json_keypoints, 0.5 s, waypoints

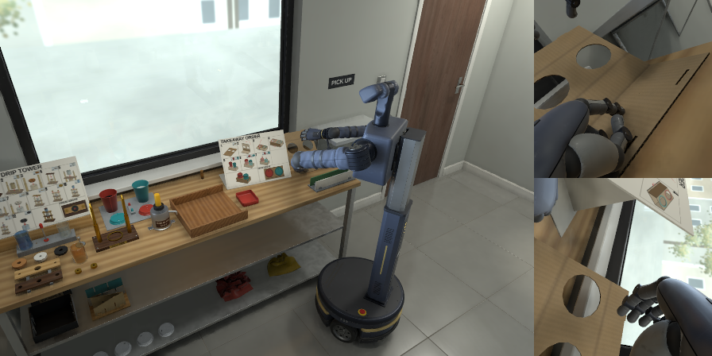R 580 -324 987, 60 -58 -55, 75 65 13, 49, tips 15 17 125, 21 81 126, 4 81 126, -13 84 122, -27 87 110. L 532 -209 804, 7 -39 -92, -38 84 -38, 0, tips 33 -78 94, 29 -111 121, 6 -40 64, -10 -37 59, -22 -38 54. Base. Camera -380 1742 2041, 45 -73 -51, -85 -53 1
{"right": {"points": [507.8, -254.8, 1053.1, 553.6, -346.8, 982.0, 605.6, -301.9, 991.3], "thumb": [15.2, 16.7, 124.7], "index": [21.2, 81.0, 125.6], "middle": [4.1, 81.2, 125.6], "ring": [-12.7, 83.6, 122.0], "little": [-27.2, 87.3, 109.7]}, "left": {"points": [524.3, -162.6, 914.0, 528.6, -200.9, 799.9, 536.2, -217.7, 807.6], "thumb": [32.6, -78.4, 94.2], "index": [29.5, -111.1, 121.4], "middle": [5.7, -40.4, 64.3], "ring": [-9.9, -37.5, 58.5], "little": [-21.9, -37.6, 54.1]}, "base": [0.0, 0.0, 0.000]}

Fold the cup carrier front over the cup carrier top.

{"right": {"points": [545.6, -284.9, 1104.0, 564.3, -362.1, 1009.5, 617.0, -340.9, 1020.4], "thumb": [15.2, 23.8, 123.8], "index": [21.2, 70.6, 124.6], "middle": [4.1, 73.3, 124.7], "ring": [-12.7, 75.1, 122.1], "little": [-27.5, 77.1, 109.6]}, "left": {"points": [524.8, -165.2, 908.4, 528.4, -200.7, 793.4, 536.1, -217.6, 800.6], "thumb": [32.5, -77.5, 94.3], "index": [27.2, -103.1, 122.9], "middle": [5.7, -40.4, 64.2], "ring": [-9.9, -37.7, 58.2], "little": [-21.7, -37.7, 54.1]}}
